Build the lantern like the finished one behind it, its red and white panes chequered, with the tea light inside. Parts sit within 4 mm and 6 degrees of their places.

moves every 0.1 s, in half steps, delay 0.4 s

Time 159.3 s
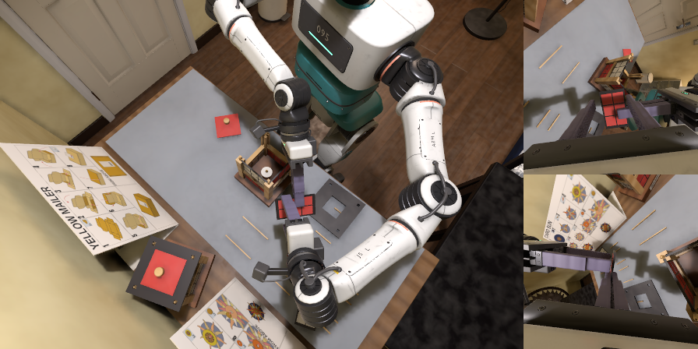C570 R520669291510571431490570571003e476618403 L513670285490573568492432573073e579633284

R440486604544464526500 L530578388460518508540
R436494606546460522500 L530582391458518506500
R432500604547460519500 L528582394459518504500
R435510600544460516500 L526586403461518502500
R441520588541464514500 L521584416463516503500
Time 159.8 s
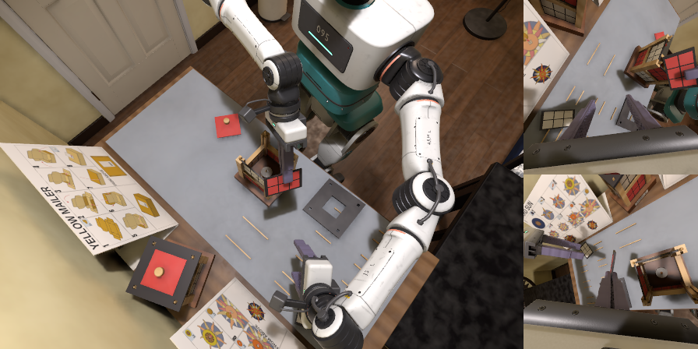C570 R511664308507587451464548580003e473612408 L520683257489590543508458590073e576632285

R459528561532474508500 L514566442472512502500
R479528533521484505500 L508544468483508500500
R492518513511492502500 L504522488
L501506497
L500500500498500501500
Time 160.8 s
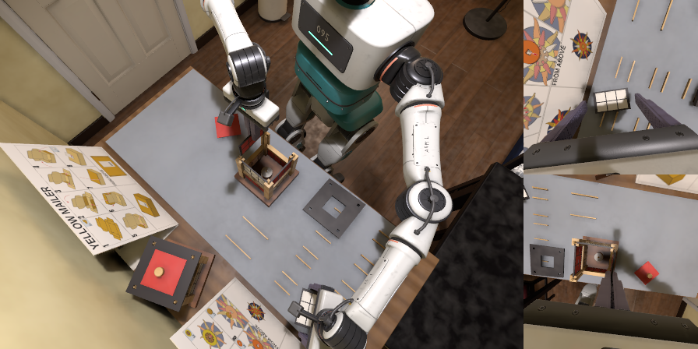C570 R492669339501600501426500567003e471612410 L528711226490599503529500596113e581641283

R500504500 L500508500
R500510500 L500516500
R500518500 L500530500
R501524502 L500538500
R501526502 L498540501
R498522501 L498534501
R499514498 L500522500
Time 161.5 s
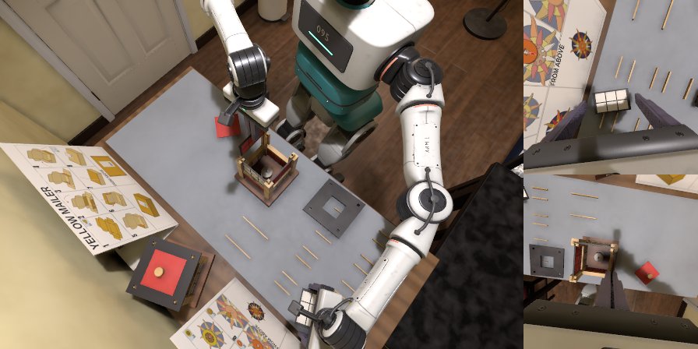C570 R492670339501600500426500567003e471613411 L528714226490599504528500596113e581642283

R500506500 L500512500
hold
R500500500
hold
hold
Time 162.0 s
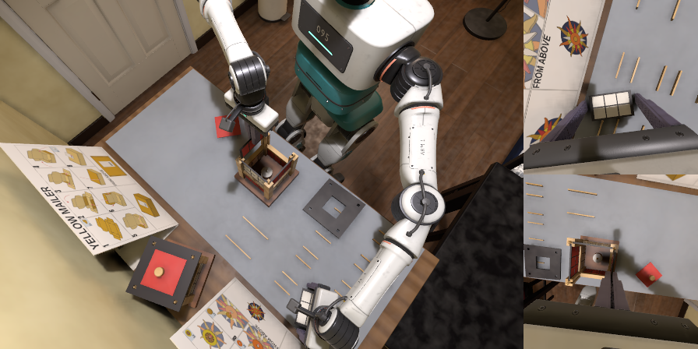C570 R492676339501600500426500567003e470615411 L528722226490599504528499596113e580645284

hold
R500516500 L500500500500500500477
R500534500
R500554500
R500562500
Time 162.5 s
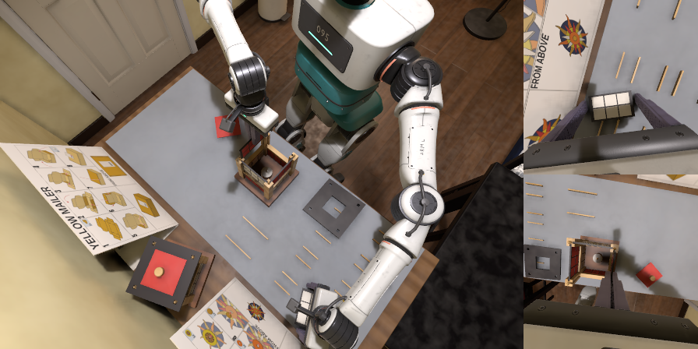C570 R492676339501600500426500567003e470615411 L528723226490599503528500596113e580646284

R500550500
R500528500498500501521
R500510500
hold
hold
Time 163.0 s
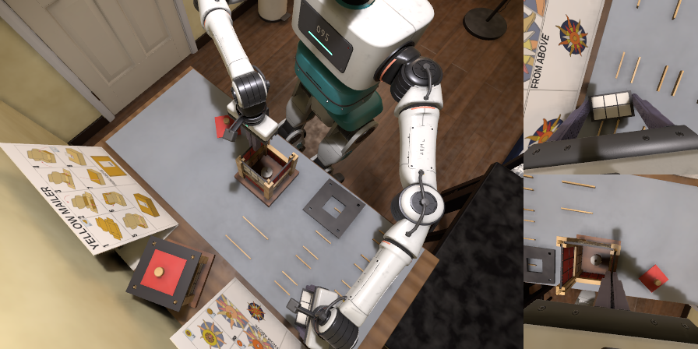C570 R492688339501600501426500567003e468620410 L528722226490599503528500596099e580646284

hold
R500500500
hold
hold
R500482500 L501484504502494499500
R500464500500496500500 L498466516506486498500
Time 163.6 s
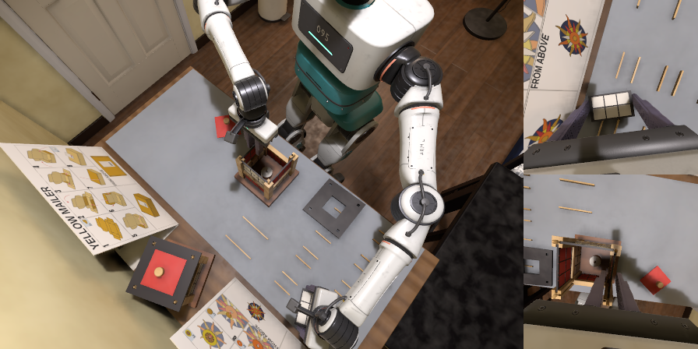C570 R492690339500600500426500567024e467621410 L528723226490599503528500596099e580646284

R501450497494478502500 L494446541513474494500
R502444496486456505500e497488507 L490432564520462491500e512462499
R504442495483442507500e491474526 L487426584523454487500
R508444494481436511500 L486428594523450484500
R513446491480432513500 L486430597522450483500
R519450489481432515500 L484432598522450483500
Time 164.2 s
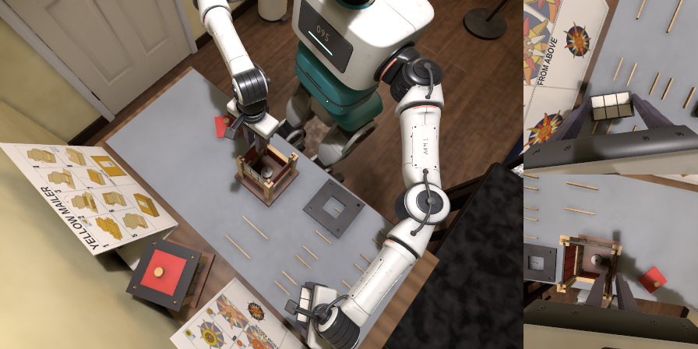C570 R492683339500600498421501562024e467618411 L528716231491599507518495598099e582643283

R524452489483432518500 L482434599523452480500
R528454488483434521500 L484436602522452478500
R533458488482434524500 L484438602520452477500
R536460485485436527500 L483438603521452474500
R540464485486436529500 L481438604520454472500
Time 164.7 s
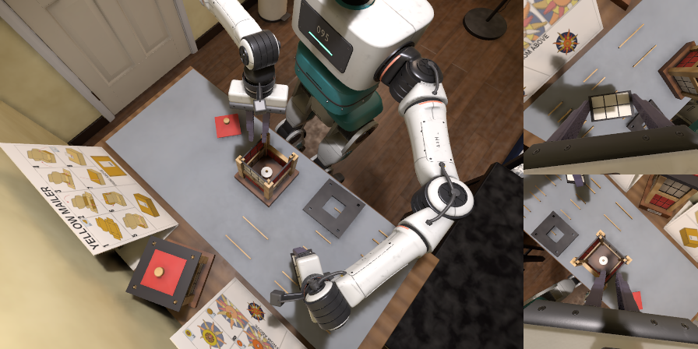C570 R495668337496598479400497506024e465612418 L524697255498597524471477593099e586633283

R544472483485436532500 L483442603519454470500
R547478480485438534500 L484444605518454469500
R548484478486440536504 L482446606516456467500
R544496473487444535500 L484454605514458467500
R535508469487450535500 L486464597513462469500
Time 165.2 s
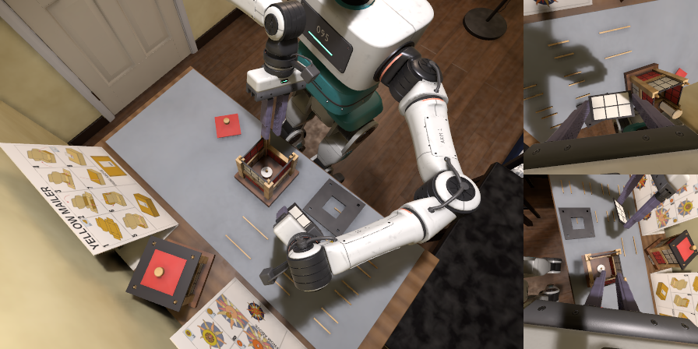C570 R504657333491592461419471450024e466608419 L520680283505591541429474566099e585628284

R521512474490462528500 L490482574510472476500
R508512483495476518500 L495498547509482484500
R500508493498488508500 L497504521504490492500
hold
hold
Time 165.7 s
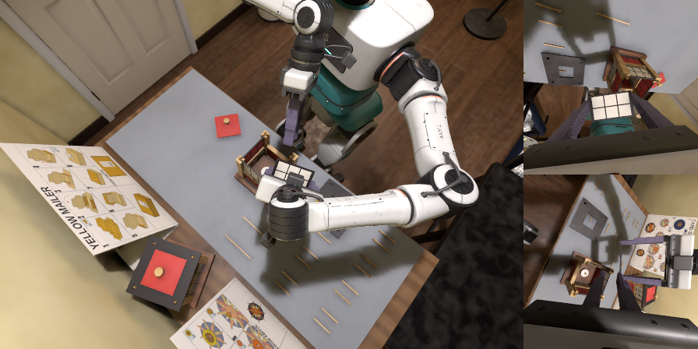C570 R516654327488582444469443424028e470606416 L516667311512582555405494530099e581624285

hold
R500500500
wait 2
R498508494
R498518487
R497528478
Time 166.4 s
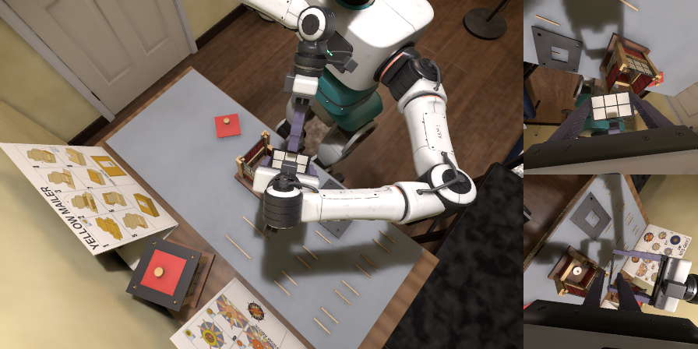C570 R517656324487579441484439422028e470606415 L515666317513580559402500521099e580624285

R497532473
R497526481 L498500501
R498516489
hold
hold
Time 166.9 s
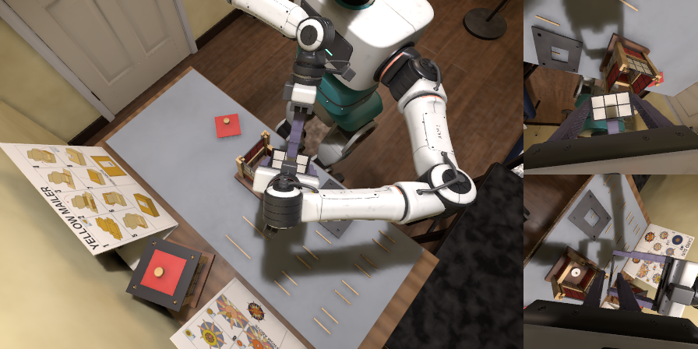C570 R516660321487580441483439422028e471608414 L515667317513580559402500521099e580624285

R500500500500500500472
hold
hold
hold
hold
R501500502500500500500 L502500499
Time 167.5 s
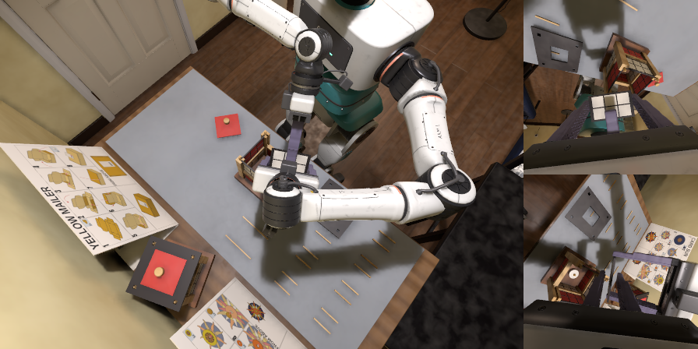C570 R516663319487580441483439422028e471611412 L515667317513580559402500521099e580624285

hold
R498500501500500500500
hold
hold
L500500500500500500514
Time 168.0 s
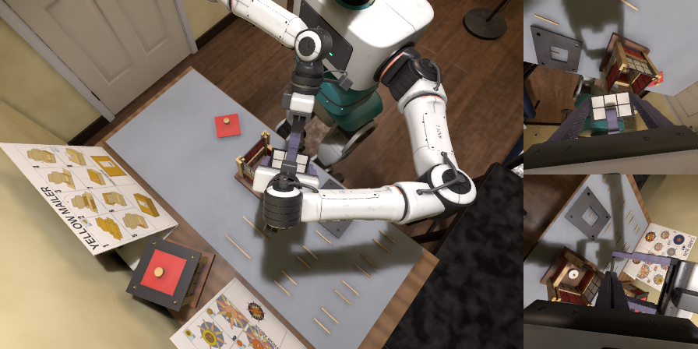C570 R516663319487579440483439423003e471611412 L515667317513579559402500521099e580624285

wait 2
R500500500
L501500497
hold
R499500503503502498500 L503494493498502501500e501490502
R498504511508506494500 L505484482497504502500
R494508523520514487500 L528490467489508505500
R490514536531524479500 L568512454478516510500
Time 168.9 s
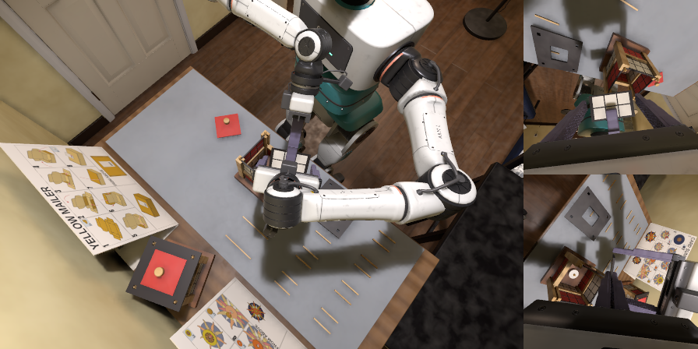C570 R516663319487579440483439423003e471611412 L515667317513579559402500521113e580624285

R489516544539532476500 L595534448471520515460
R488516549544536475500 L607552452471524515460
R486514551546536479500 L606564457470526513460
R486514551544536483500 L601572461469526511460
R490510543538530489500 L596580464468526510479
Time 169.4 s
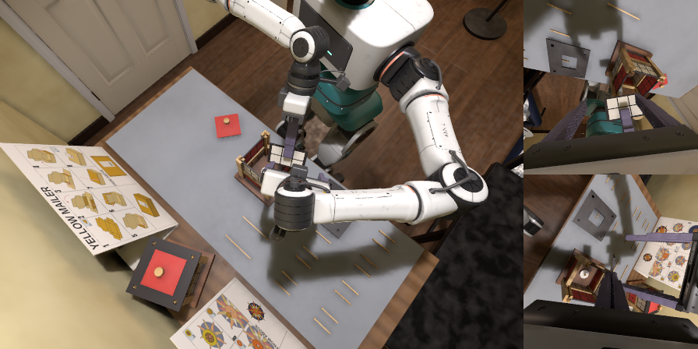C570 R514665324490588453469453417003e471611411 L522666310513585551404498528113e587623285

R493506529527520494500 L591588467468526507500
R496504515515512497500 L577594472467526505500
L564600476469524504500
R498500501 L542588484475522502500
L522562490482516502500
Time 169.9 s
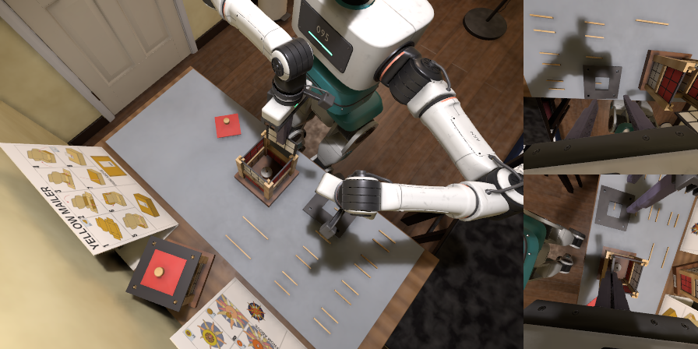C570 R511669337500600496436496423003e476613405 L552686297509598519415498552060e623636289

L506536494489508502500
hold
hold
L500500500
hold
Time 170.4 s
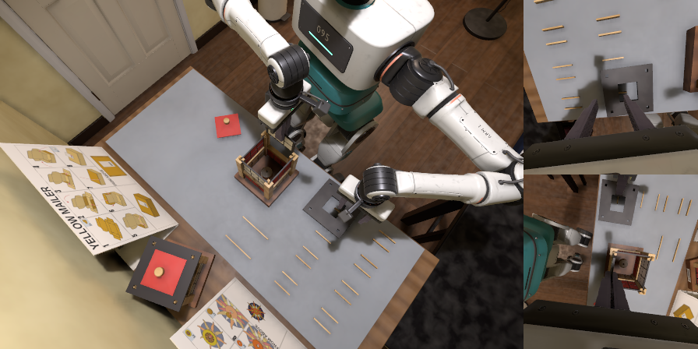C570 R510669339500600500433500426003e476613405 L564707293507600496426508566060e635642296

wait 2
R500504500 L500506500
R500510500 L500516500
R498518501 L500530500
R498524501 L500538500
R500526500 L500538500
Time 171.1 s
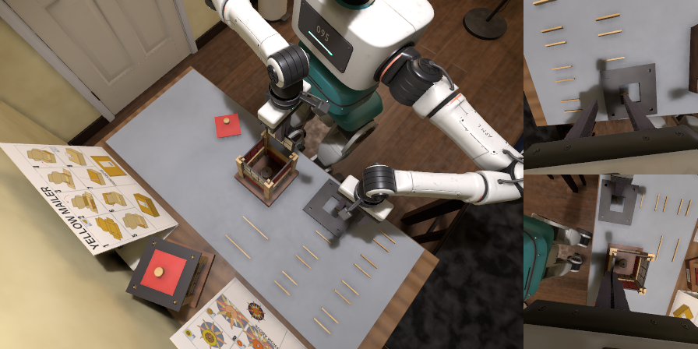C570 R510669339500600500433500425003e476613405 L565709292506600494426509567060e636642296

R500522500 L500534500
R500514500 L500524500
R500506500 L499512498
L500504500
hold
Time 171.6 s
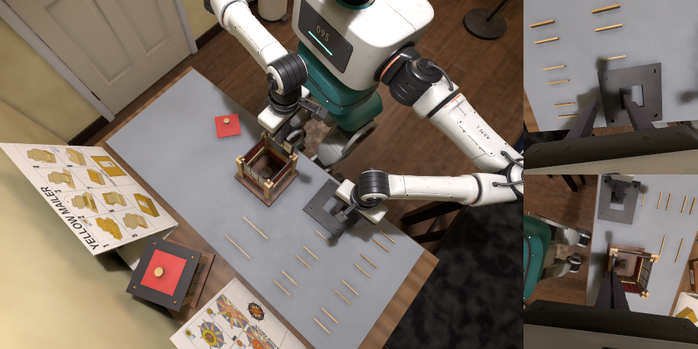C570 R510675339500600500433500425003e475616405 L565718292507600494426509567060e635642296

hold
L500500500
R500504500 L500500500500500500474
R500516500
R500532500
R500552500
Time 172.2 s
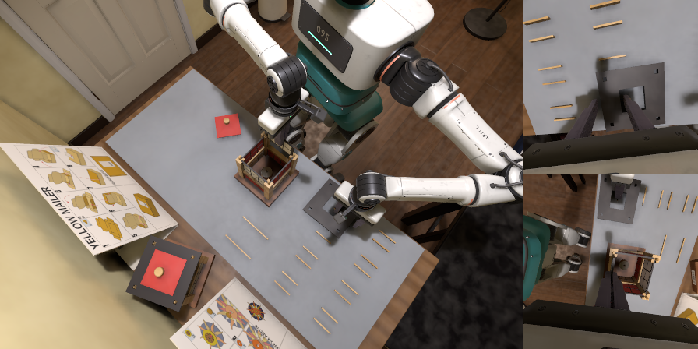C570 R510676339500600500433500426003e475617405 L565720292506600494426509567060e635642296

R500562500
R500550500
R500528500500500500521
R500512500
hold
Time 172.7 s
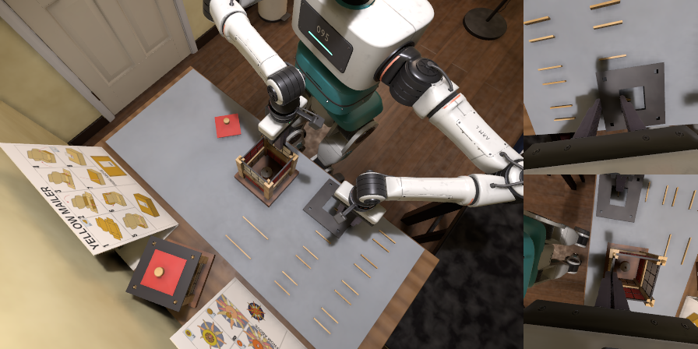C570 R510685339500600500433500425003e474620404 L565720292506600494426509567043e635642296

R500500500
hold
hold
hold
R500484500 L500482500
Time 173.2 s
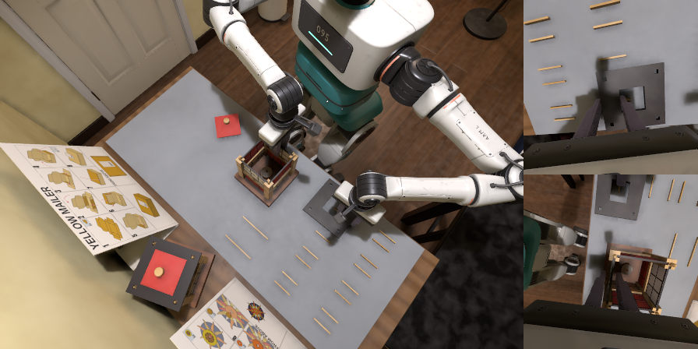C570 R510690339500600500433500425024e473623404 L565720292506600494426509567043e635642296

R498466501 L500462500
R493440507500502500500 L498430501
R484420516500504500500 L495402503
R460428534500504500500 L487386506503500501500
R437452553500506500500 L477384513
R423482564500506500500 L460388520503500501500
R419504569502506499500 L444396528502500503500
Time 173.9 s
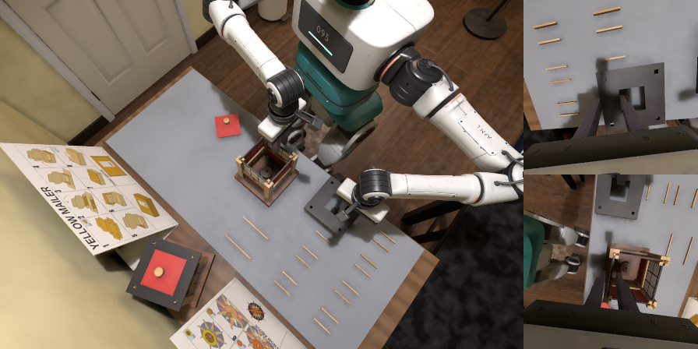C570 R509680340500600500433500426024e473618406 L564709292506600494426509567043e635642296

R419524569502504499500 L428410536e420440467
R422536567503504501500 L415426543504500502500e407428473
R427548564503506501500 L404444548e400430481
R429554560500506500500 L398466552504500502500
R434564556500506500500 L392486554503500505500
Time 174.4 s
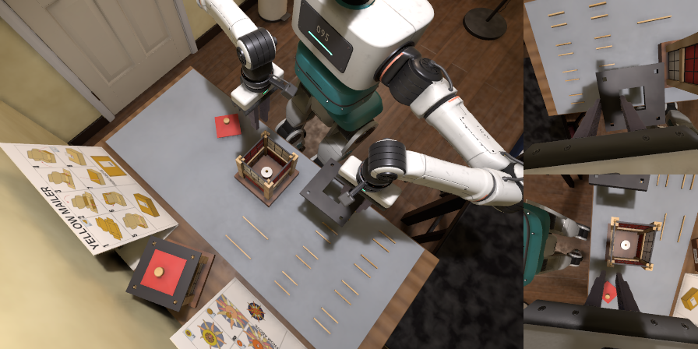C570 R491673355500600499429500430024e458617425 L554680298504600496426505567043e620633288

R440572550501506502516e476534562 L390502555
R450580541501506502500e483536550 L398518552503500505500
R462580530500504500500e489534537 L409532544
R481566518502502499500e493528519 L436536531
R493542507500502500500e496524508 L467532515501500504500
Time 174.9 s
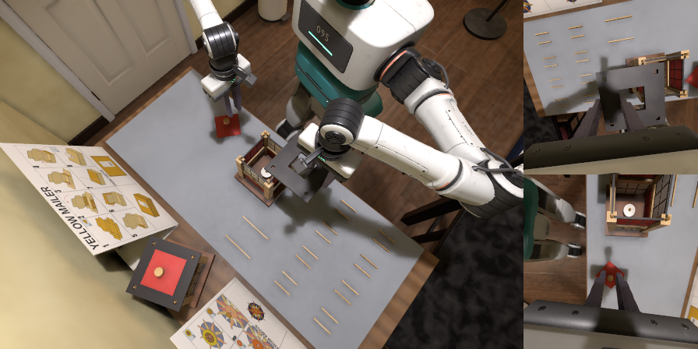C570 R472688372500600499425500433024e449626445 L527669312503600498426503567043e591618286

R498520501e498514501 L489520505
hold
hold
hold
hold
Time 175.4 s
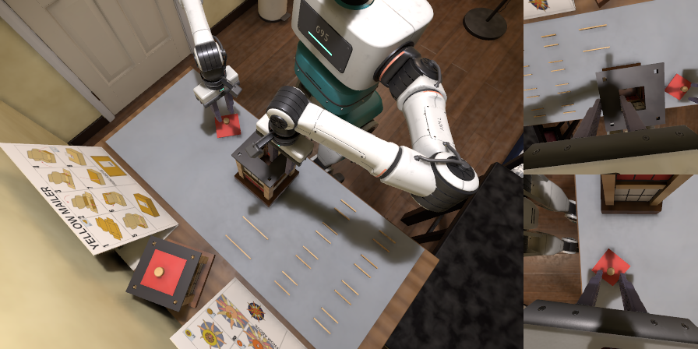C570 R465704378501600500424501436040e447633450 L510676320501600499426501567043e577617288

R500506500 L500504500
R500516500 L500506500
R500530500 L500512500
R500538500 L500516500
R500540500500502500500 L500516500
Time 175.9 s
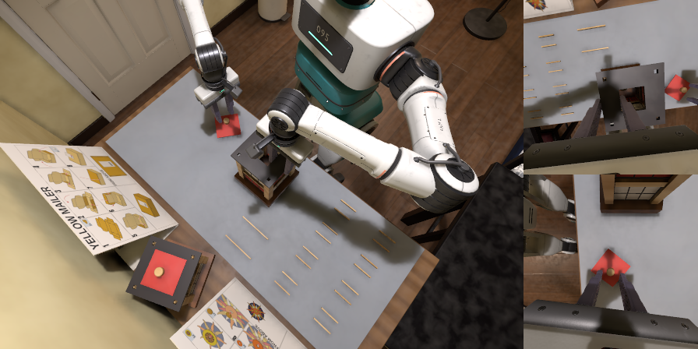C570 R465705378500600500423500436040e447634450 L510677321500600500426500567043e577618288

R500534500 L500512500
R501522502 L500508500
R500512500 L500504500
hold
hold
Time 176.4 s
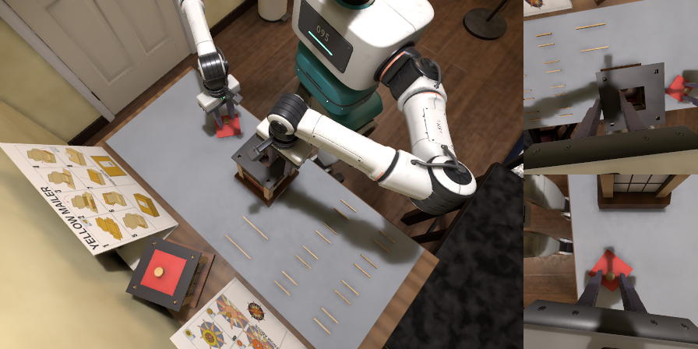C570 R465714378500600500423500436040e447638450 L510681321500600500426500567043e577619287

hold
R500500500500500500471 L500504500
L500508500
L500508500
L500506500498500501515
hold
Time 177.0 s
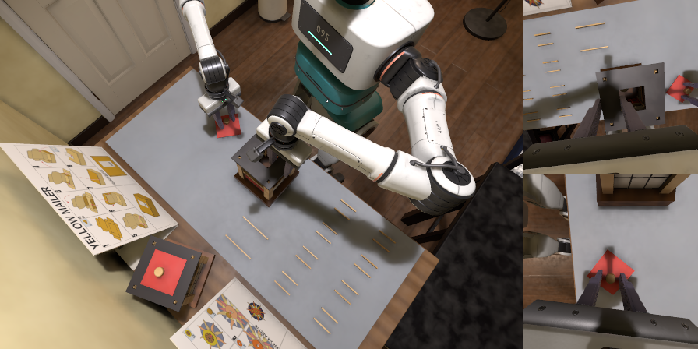C570 R465716378500600500423500436040e447639450 L510681321500600500426500567043e577619287

L502504499500500500500
L499502498
hold
hold
hold
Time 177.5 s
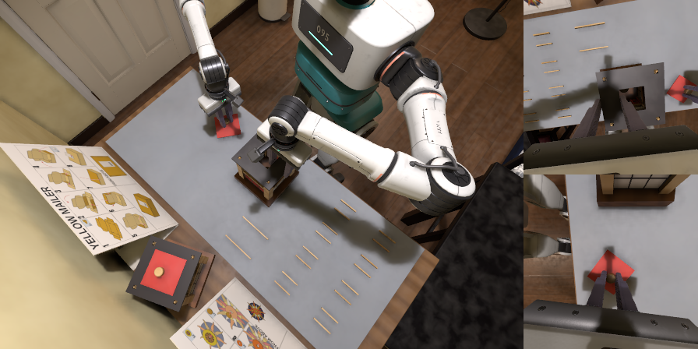C570 R465716378500600500423500436020e447639450 L510683321499600499426500567055e577620287

R500482500 L500488500
R500458500500498500500 L502476496
R504420495500492500500 L509466477
R510390486500486500500 L516462456
R525380466500478500500 L521468438
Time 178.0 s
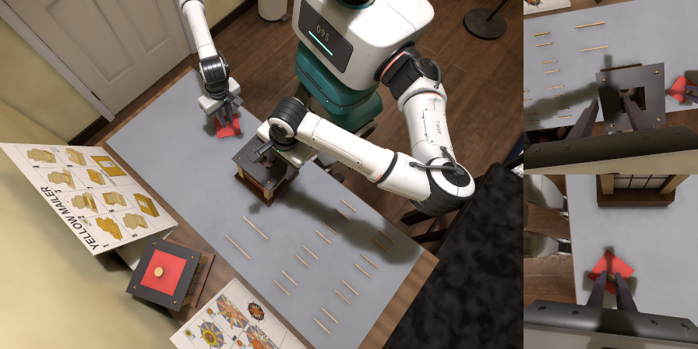C570 R465716378500600500423500436020e447639450 L510683321500600500426500567058e577620287

R539384447503472501500e524436438 L524482428
R551394432503470501500 L525496423
R558404422500470500500 L527504422
R563416414497470499500 L526510424e538512496
R567426409497468499500 L525516426e535510498
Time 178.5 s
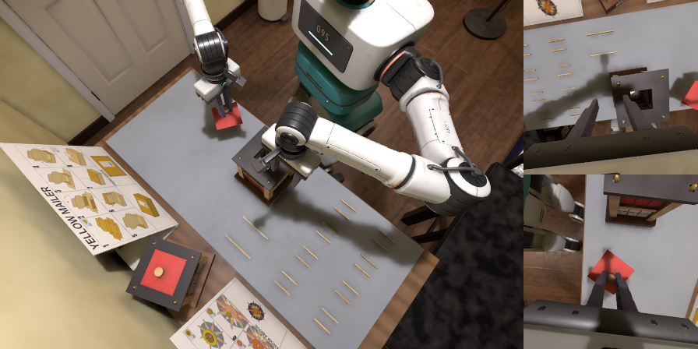C570 R469690373501600500432500427020e448629447 L513674310499600500426500567058e583619286

R572440403500470500500 L522526429
R576456398500470500500 L520532441
R573488400498472501500 L513532462
R562520413497474502500 L507526481
R539538443496480501500 L501514494
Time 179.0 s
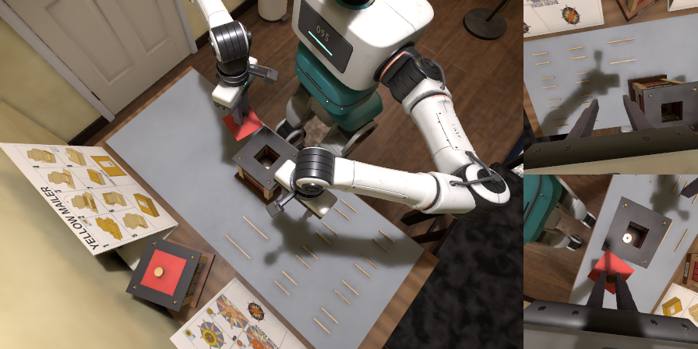C570 R487665347501600501458501409020e465614417 L521678288499600500426500567058e595624285

R515542476497488499500
R501528494497494499500
hold
hold
hold
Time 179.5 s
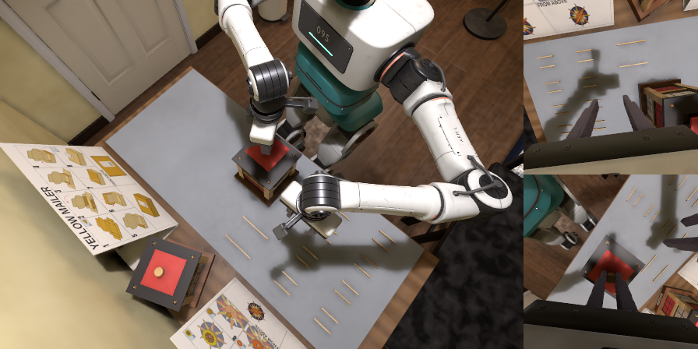C570 R501668329500600501478501403020e482615400 L523683282499600500426500567058e597627284

hold
R497504499
R498508501
R500514500503500501500
R500516500
R500518500
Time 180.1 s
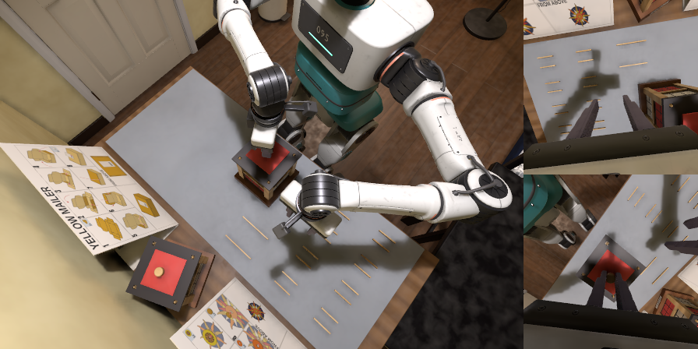C570 R501670329500600500479500402020e481617400 L523683282499600500426500567058e597627284

R500516500
R500510500
R500504500
hold
hold
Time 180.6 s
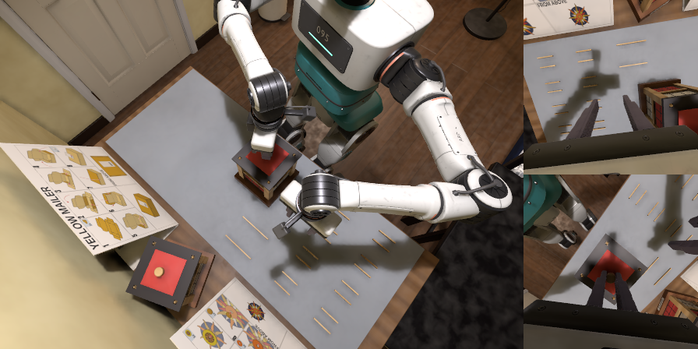C570 R501674329500600501479501402020e480619399 L523683282499600500426500567058e597627284

R500502500500500500519
hold
hold
hold
hold
hold
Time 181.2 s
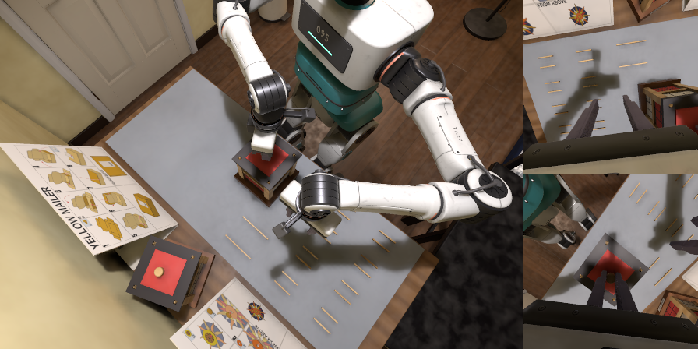C570 R501675329500600500479500402020e480619400 L523683282499600500426500567058e597627284

hold
hold
R500482500 L507494493
R496464505 L516490484
R475448524 L530482473
R450442544 L542480462
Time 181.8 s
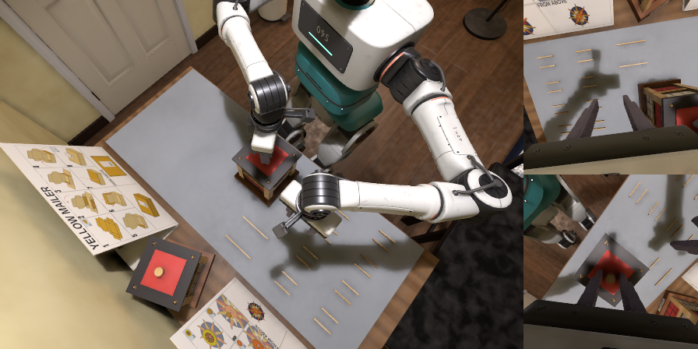C570 R501675329500600501479501402039e480620400 L523683282499600500426500567058e597627284

R430448561 L549490458
R418464572e439472575 L547504459
R413480578e441472584 L530516473
R413492578e443488584 L512522489
R413508578e446508580 L503516498
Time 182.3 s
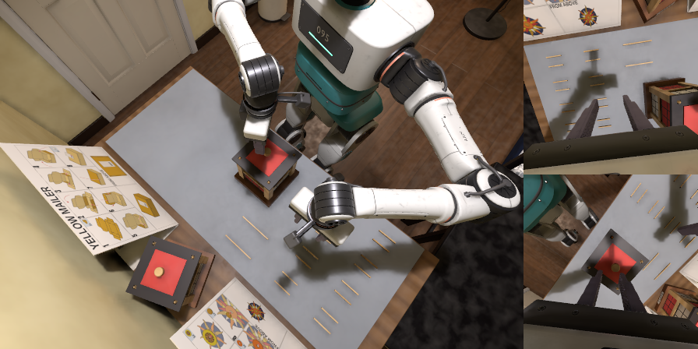C570 R495665334500600500479500402039e476615404 L529680277499600500426500567058e602628285

R415524574e449520578
R428548565e456530571
R445566551
R467560530
R486544512
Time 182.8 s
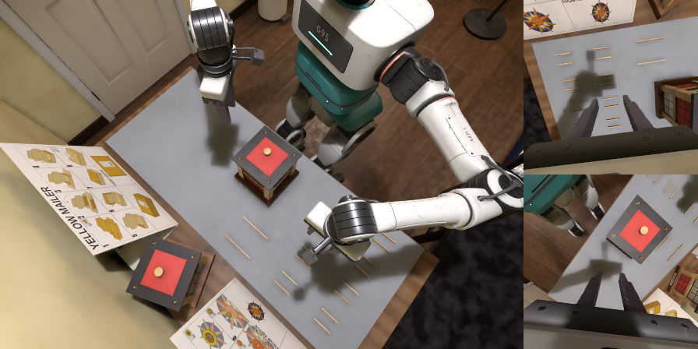C570 R473661354500600500479500402039e460611426 L536683271499600500426500567058e608630285

R497524502
hold
hold
hold
hold
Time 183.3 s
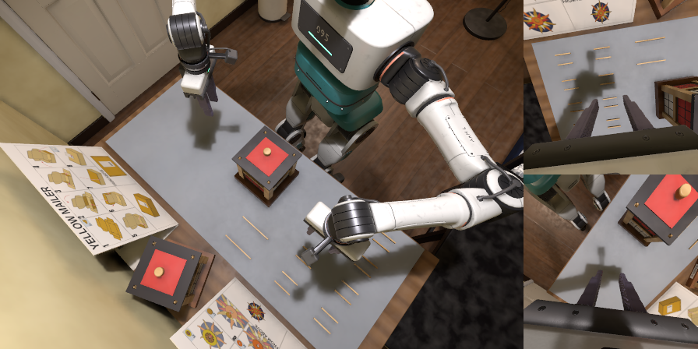C570 R460675366500600500479500402039e452619439 L536683271499600500426500567058e608630285

hold
hold
hold
hold
hold
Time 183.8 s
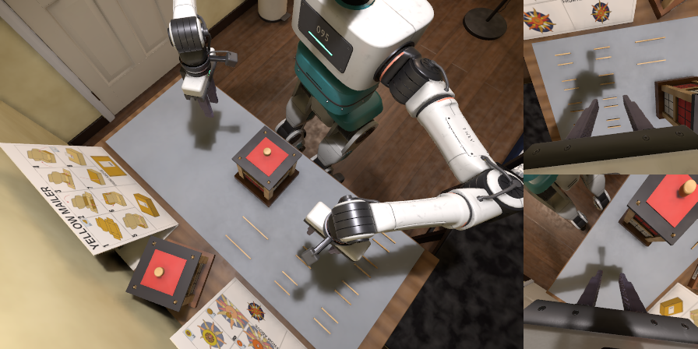C570 R460676366500600501479501402039e452619439 L536683271499600500426500567058e608630285

hold
hold
hold
hold
hold
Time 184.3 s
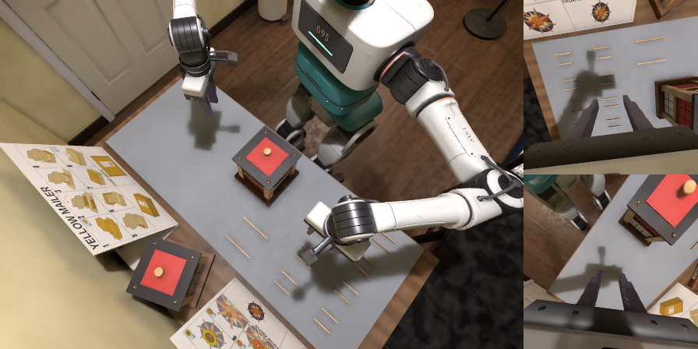C570 R460675366500600501479501402039e452619439 L536683271499600500426500567058e608630285

done
